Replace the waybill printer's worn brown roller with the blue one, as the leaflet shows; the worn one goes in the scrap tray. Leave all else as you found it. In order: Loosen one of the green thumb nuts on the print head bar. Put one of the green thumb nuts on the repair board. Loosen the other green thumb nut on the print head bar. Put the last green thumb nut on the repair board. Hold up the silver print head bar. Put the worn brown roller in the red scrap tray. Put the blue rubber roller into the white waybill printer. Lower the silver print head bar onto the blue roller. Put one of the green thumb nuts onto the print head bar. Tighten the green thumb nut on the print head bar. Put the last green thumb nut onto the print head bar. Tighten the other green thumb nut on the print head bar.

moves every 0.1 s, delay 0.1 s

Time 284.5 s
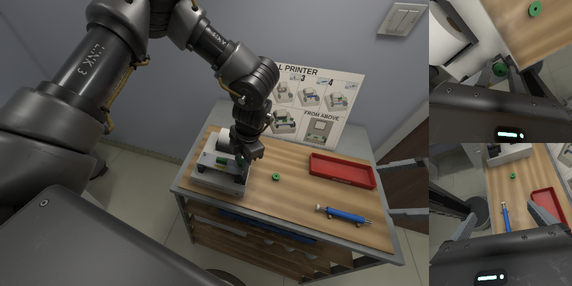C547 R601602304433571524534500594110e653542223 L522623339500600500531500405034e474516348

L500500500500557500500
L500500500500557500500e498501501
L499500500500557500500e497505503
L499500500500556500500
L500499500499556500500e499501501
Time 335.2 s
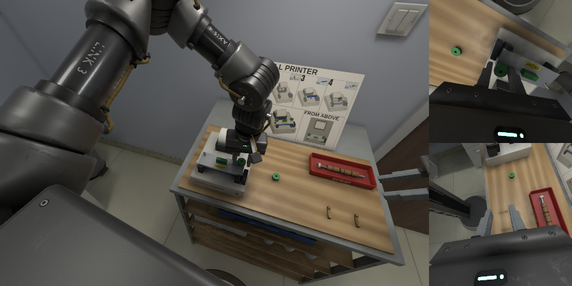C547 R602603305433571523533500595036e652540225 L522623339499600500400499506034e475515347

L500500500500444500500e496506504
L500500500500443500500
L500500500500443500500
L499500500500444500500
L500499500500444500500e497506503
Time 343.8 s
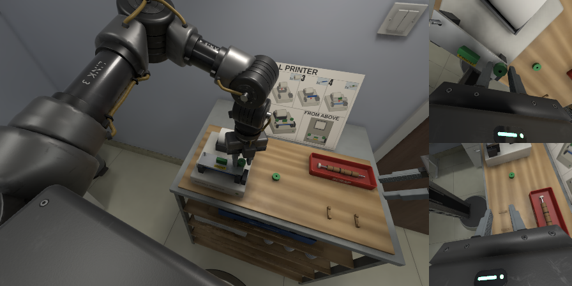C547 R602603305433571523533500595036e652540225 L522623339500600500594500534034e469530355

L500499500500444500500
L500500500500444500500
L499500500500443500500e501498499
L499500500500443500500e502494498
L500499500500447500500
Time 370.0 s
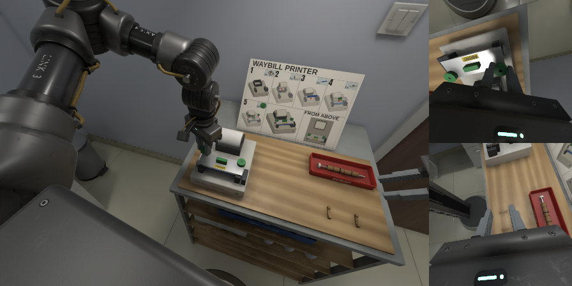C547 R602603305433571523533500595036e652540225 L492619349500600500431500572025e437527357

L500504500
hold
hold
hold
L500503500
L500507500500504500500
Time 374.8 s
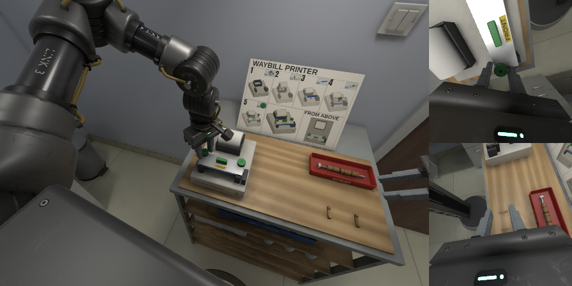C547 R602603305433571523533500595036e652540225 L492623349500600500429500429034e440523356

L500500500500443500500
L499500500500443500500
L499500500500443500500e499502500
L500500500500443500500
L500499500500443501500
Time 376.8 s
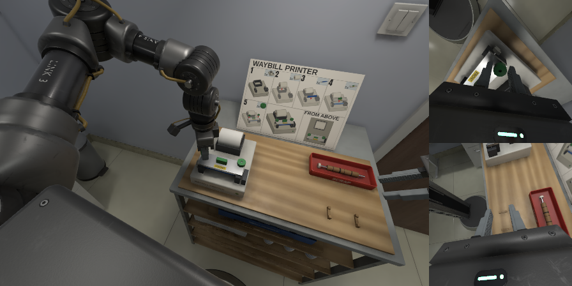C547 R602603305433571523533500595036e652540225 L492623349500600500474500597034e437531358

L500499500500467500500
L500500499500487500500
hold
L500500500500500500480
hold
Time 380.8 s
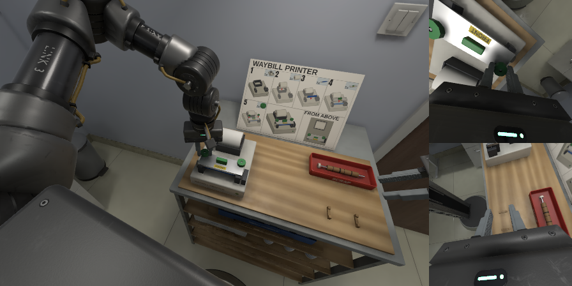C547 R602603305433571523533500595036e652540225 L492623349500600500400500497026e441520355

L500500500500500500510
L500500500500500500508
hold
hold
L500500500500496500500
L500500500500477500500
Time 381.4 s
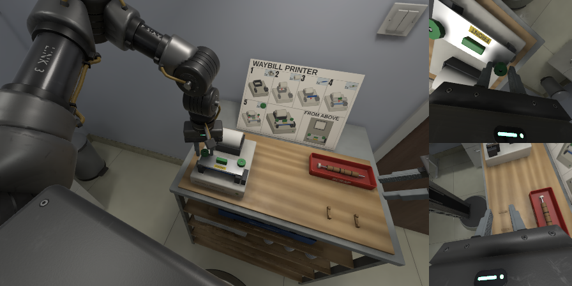C547 R602603305433571523533500595036e652540225 L493623349500600500400500496034e441521355

L500500500500456500500
L499500500500445500500e498503501
L500500500500443500500
L500499500500443500500
L500500500500444500500e498503501
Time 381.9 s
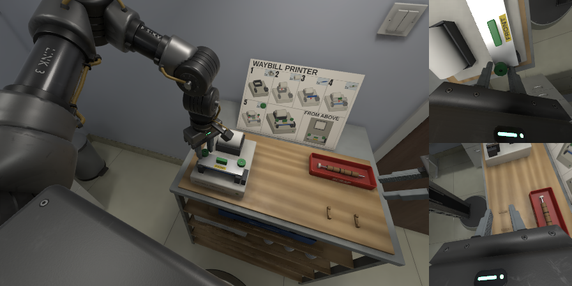C547 R602603305433571523533500595036e652540225 L493623349500600500429500429034e441522356

L500500500500443500500
L500500500500444500500
L500500500500443500500
L500500500501443500500e498502501
L500500500501443500500
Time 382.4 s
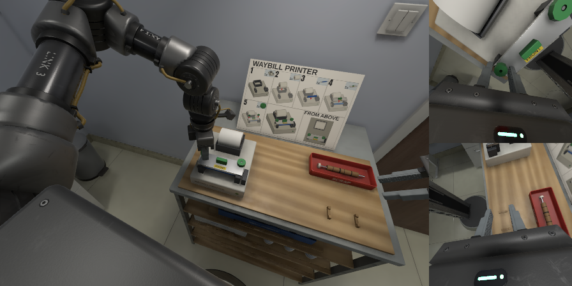C547 R602603305433571523533500595036e652540225 L492623349500600500525500403034e439525357

L500499499500443500500
L500500499500443500500e498503501
L500500500500444500500
L500500500500444500500
L500500500500443500500e499503501
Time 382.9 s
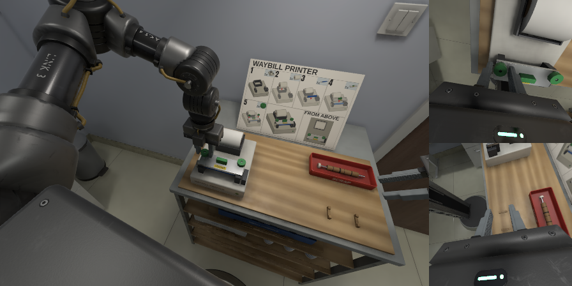C547 R602603305433571523533500595036e652540225 L493623349500600500596500474034e439526357

L500500500500443500500
L500500500500444500500
L499500500500443500500e500503500
L499500500500443500500
L500500500500444500500
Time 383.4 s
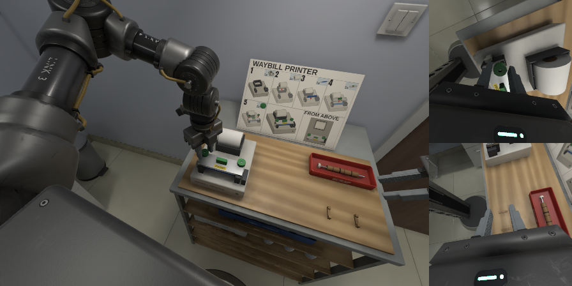C547 R602603305433571523533500595036e652540225 L493623349500600500571500570034e438529358

L500500499500443500500e500503501
L500500500500443500500
L500499500500447500500
L500500500499466500500
hold
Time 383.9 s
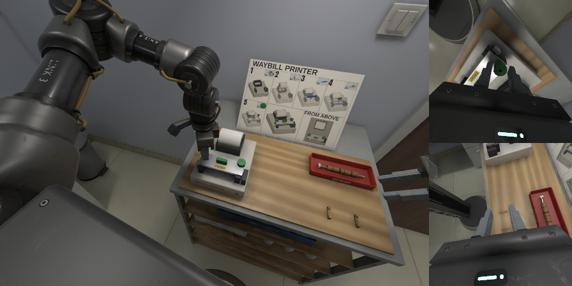C547 R602603305433571523533500595036e652540225 L493623349500600500477500597034e437531358

L500500500500498500500
L500500500500500500480
hold
hold
hold
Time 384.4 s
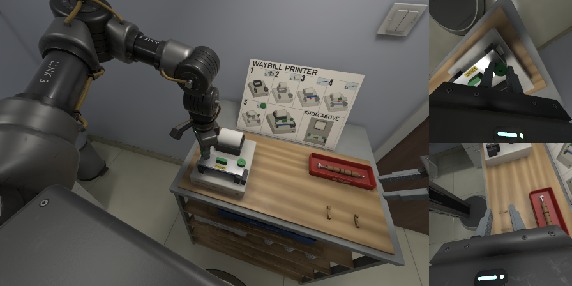C547 R602603306433571523533500595036e652540225 L492623349500600500466500594026e437531359

L500500500501504500500
L500500500501523500500e501495499
L500500500500544500500
L500500500500554500500
L499500500500557500500e501495499
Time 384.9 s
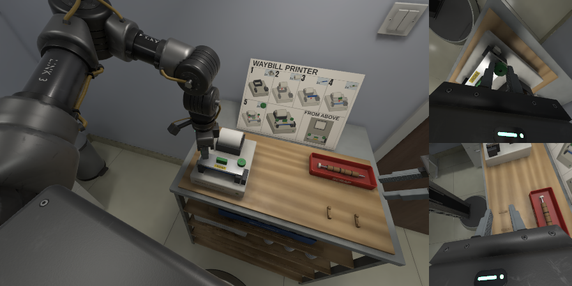C547 R602603305433571523533500595036e652540225 L493623349500600500498500600026e438530358

L499500501500557500500
L500500501500557500500
L500500501500556500500
L500500501500557500500e501494499
L500500501500557500500
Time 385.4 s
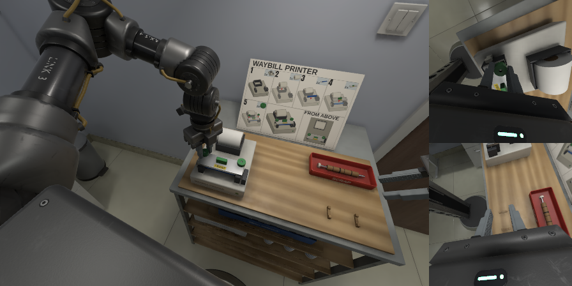C547 R602603306433571523533500595036e652540225 L493623349500600500585500552026e438529358

L500500501500556500500
L500500501500556500500e501495499
L500500501500557500500
L500500501500557500500
L500500501500557500500e501495499
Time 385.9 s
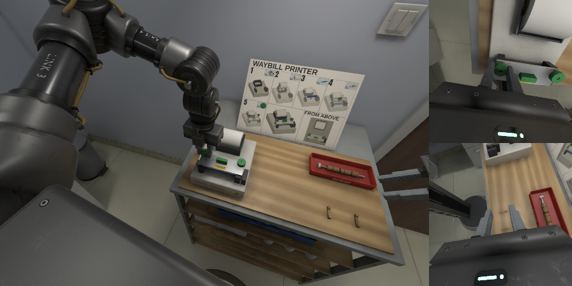C547 R602603306433571523533500595036e652540225 L492623349500600500582500443026e439526357

L500500501500557500500
L500500501500557500500
L500500501500557500500e502495498
L500500501500556500500
L500500500500557500500
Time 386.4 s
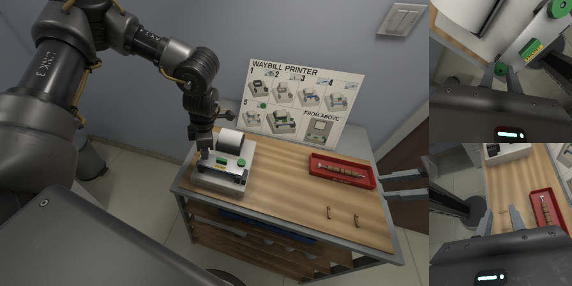C547 R602603305433571523533500595036e652540225 L492623349500600500502500400026e440524357

L500500500500557500500e502495499
L500500500500556500500
L500500500500557500500
L500500500500557500500e503495498
L500500500500553500500
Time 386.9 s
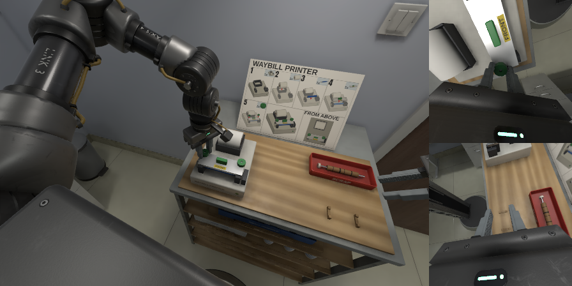C547 R602603305433571523533500595036e652540225 L492623349500600500414500449026e440522356

L500500500500534500500
hold
hold
hold
L500500500500500500510
L500500500500500500508
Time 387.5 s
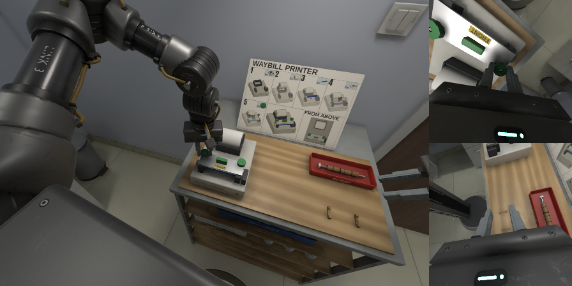C547 R602603305433571523533500595036e652540225 L492623349500600500400500497026e441521356

hold
hold
hold
hold
L500499500500487500500
L500499500500465500500
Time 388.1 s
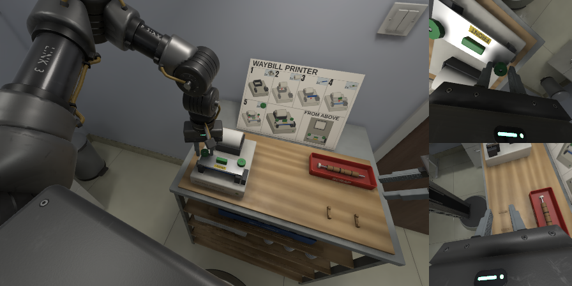C547 R602603305433571523533500595036e652540225 L493623349500600500400500495034e441521356

L500500500500450500500e499502501
L500501500500444500500
L500500500500443500500
L500500500500444500500
L500500500500444500500e498503501
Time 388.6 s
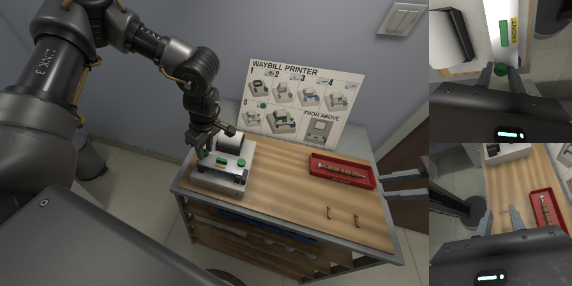C547 R602603305433571523533500595036e652540225 L492623349500600500445500416034e440523356

L500500500500444500500
L499500500500443500500
L499500500500443500500e500503500
L500500500500443500500
L500499500500444500500
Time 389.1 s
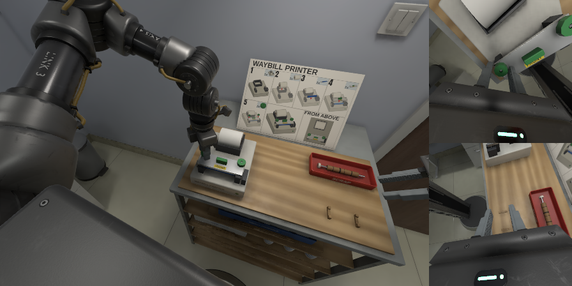C547 R602603305433571523533500595036e652540225 L492623349500600500555500416034e439525357

L500499500500444500500
L500500500500443501500e501502501
L500501499500444501500
L500500499500444500500
L500500500500443500500e497504501
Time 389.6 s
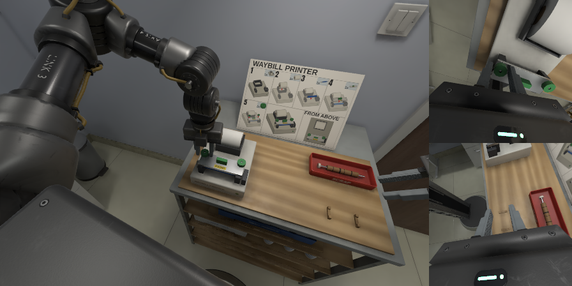C547 R602603305433571523533500595036e652540225 L492623349500600500600500505034e438528358

L500500500500443500500
L500500500500444500500
L500500500500443500500e500502500
L500500500500444501500
L500499499500443501500
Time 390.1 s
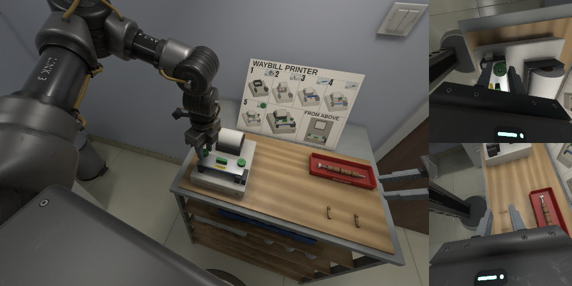C547 R602603305433571523533500595036e652540225 L493623349500600500555500584034e438529358

L500500499500443500500
L499500500500444500500e498503501
L499500500500456500500
L500500500500478500500
hold
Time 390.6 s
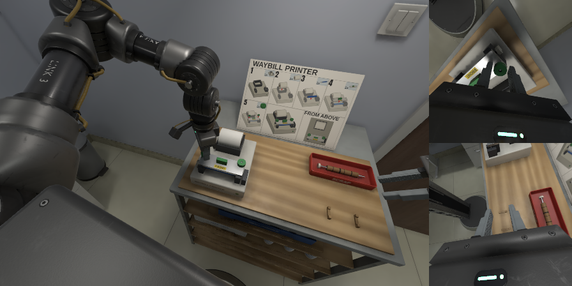C547 R602603305433571523533500595036e652540225 L493623349500600500467500595034e437531358

hold
L500500500500501500480
hold
hold
hold
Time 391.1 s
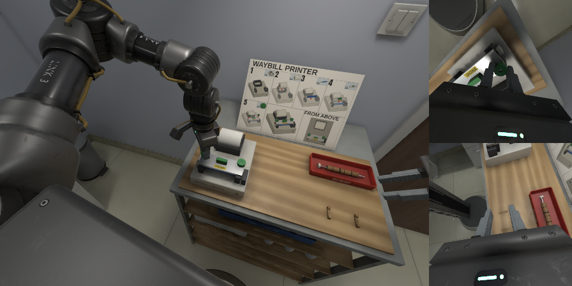C547 R602603305433571523533500595036e652540225 L493623349500600500466500594026e437531358

L500500500500512500500
L500500500500535500500
L500500500500551500500e501495499
L500500500500555500500
L500500500500556500500
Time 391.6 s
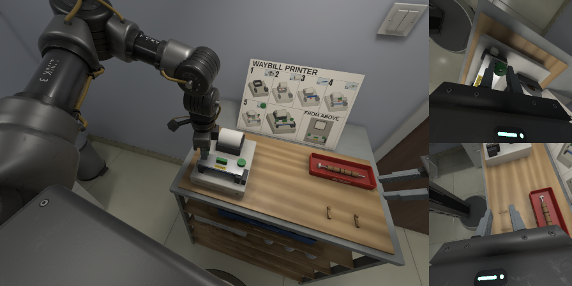C547 R602603305433571523533500595036e652540225 L493623349500600500519500598026e438530358

L500500501500557500500e501495499
L500500501500557500500
L500500501500557500500
L500500501500557500500e501495499
L500500501500556500500
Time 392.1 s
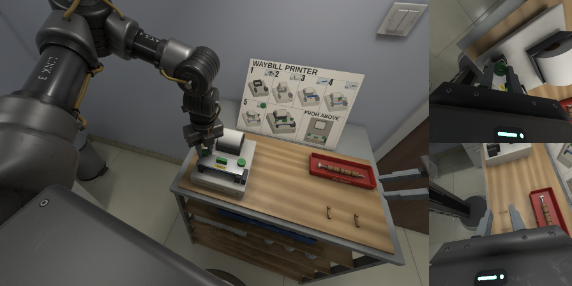C547 R602603305433571523533500595036e652540225 L493623349500600500598500522026e438528358

L500500501500556500500
L500500501500557500500e501495499
L500500501500557500500
L500500501500557500500
L500500501500557500500e503494498
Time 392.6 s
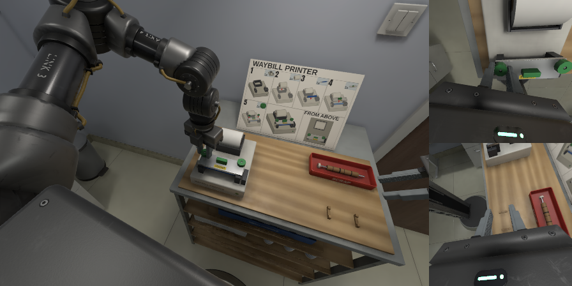C547 R602603306433571523533500595036e652540225 L492623349500600500575500434026e439526357

L500500501500556500500
L500500501500557500500
L500500501500556500500
L500500500500557500500e504495498
L500500500500557500500
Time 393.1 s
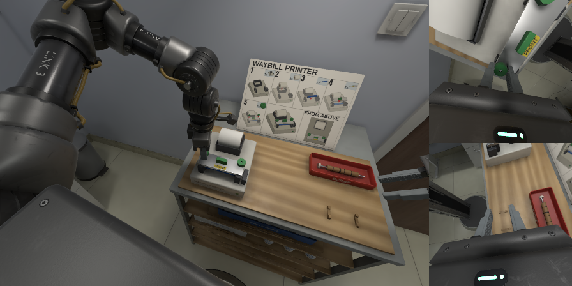C547 R602603305433571523533500595036e652540225 L492623349500600500481500402026e439524357

L500500500500557500500
L500500500500557500500
L500500500500557500500e504494498
L500500500500556500500
L500500500500544500500
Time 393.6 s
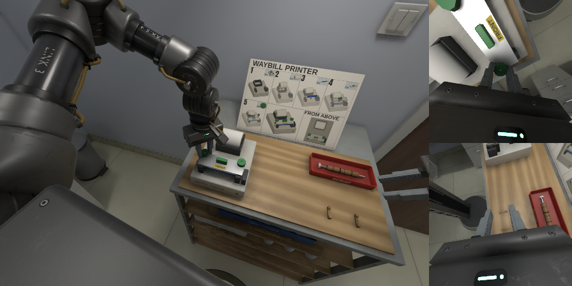C547 R602603305433571523533500595036e652540225 L492623349500600500406500467026e441522356

L500500500500523500500
hold
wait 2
L500500500500500500510
L500500500500500500508
hold
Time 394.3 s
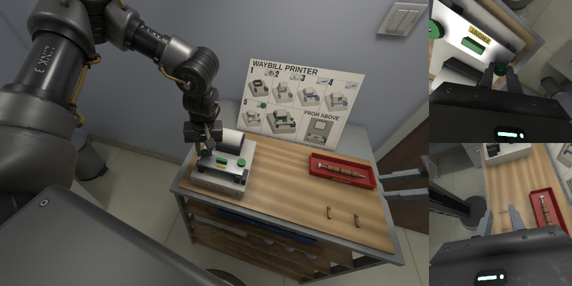C547 R602603305433571523533500595036e652540225 L492623349500600500400500497026e441521356

hold
L500500500500487500500
L500500500500465500500
L500500500500449500500e499503501
L500500500500444500500
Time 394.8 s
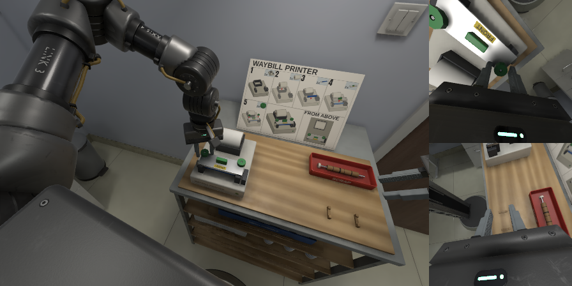C547 R602603305433571523533500595036e652540225 L492623349500600500404500474036e440522356

L500499500500444500500
L500499500500444500500e498503501
L500500500500443500500
L500500500500444500500
L499500500500443500500e500503500
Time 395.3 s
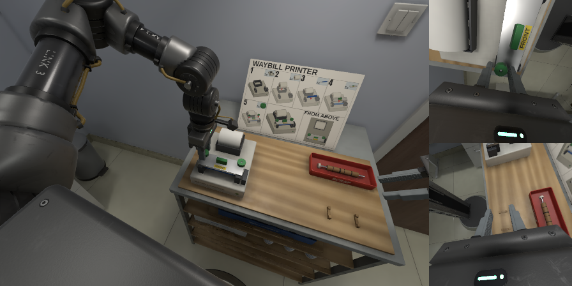C547 R602603305433571523533500595036e652540225 L493623349500600500483500401034e439525357

L499500500500442500500
L500500500500444500500
L500500500500444500500
L500500500500444500500e502502500
L500500499500444501500
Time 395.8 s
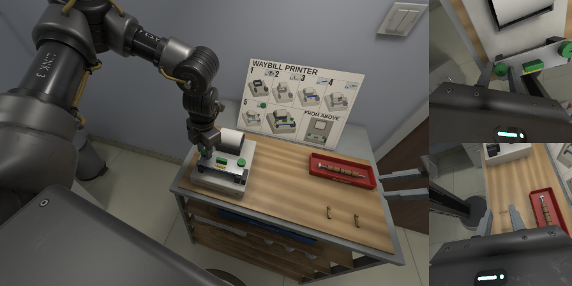C547 R602603305433571523533500595036e652540225 L492623349500600500578500437034e438526357

L500500499500444500500
L500500500500443500500
L500500500500443500500e499502501
L500500500500444500500
L500500500500444500500
